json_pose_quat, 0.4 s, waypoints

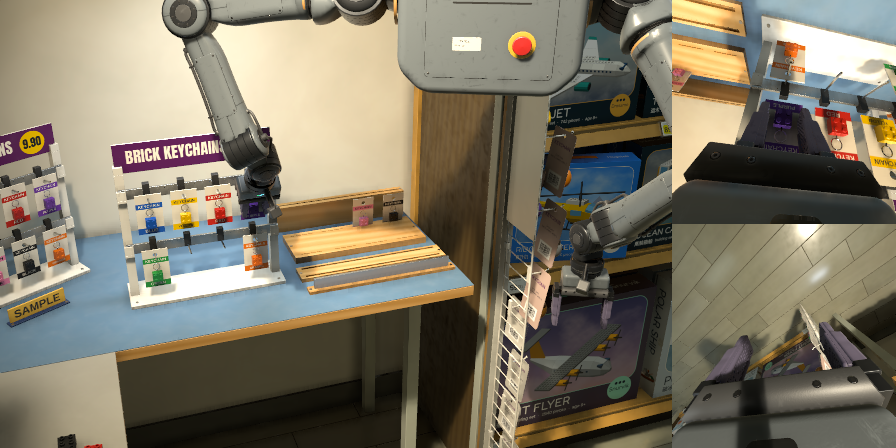R 49 -240 27, 0 0 -100, 0 100 0, 94. L 143 514 208, 54 28 -80, -46 89 0, 41. Base. Camera -1506 30 992, 89 16 -44, 17 -99 -1
{"right": {"position": [0.049, -0.240, 0.027], "rotation": [0.001, -0.001, -1.000, 0.000], "gripper": 0.094}, "left": {"position": [0.143, 0.514, 0.208], "rotation": [0.309, -0.224, 0.921, 0.075], "gripper": 0.041}, "base": [0.000, 0.000, 0.000]}

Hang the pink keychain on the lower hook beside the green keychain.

{"left": {"position": [0.118, 0.481, 0.212]}}
